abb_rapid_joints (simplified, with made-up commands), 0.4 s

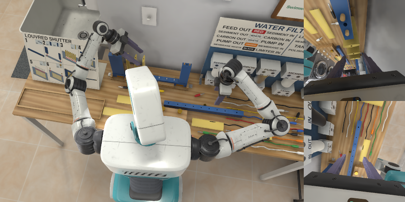R joints 86 71 -62 119 -79 112 -38, 360 -330 987, 0 0 -100, -100 4 0, 70. L joints 73 26 -41 69 96 -99 125, 551 82 1012, -7 -67 -74, 99 -11 0, 70. Torso joints 306. Base. Camera -210 -33 2106, 42 2 -91, 7 -100 0
T_ROB_R: MoveAbsJ [85.9,71.4,-62.0,119.2,-78.7,111.6,-38.1], v10, fine, tool0;
T_ROB_R: g_MoveTo 69.7;
T_ROB_L: MoveAbsJ [73.2,25.6,-41.4,69.1,96.4,-99.1,125.3], v10, fine, tool0;
T_ROB_L: g_MoveTo 69.7;
Set_torso [306.4];
Set_base [0.0,0.0,0.0];

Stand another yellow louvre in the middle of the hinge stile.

T_ROB_R: MoveAbsJ [85.9,71.4,-62.0,119.3,-78.7,111.6,-38.0], v10, fine, tool0;
T_ROB_L: MoveAbsJ [69.1,33.6,-36.3,81.0,101.9,-101.3,130.4], v150, fine, tool0;
Set_base [-0.1,0.0,0.0];
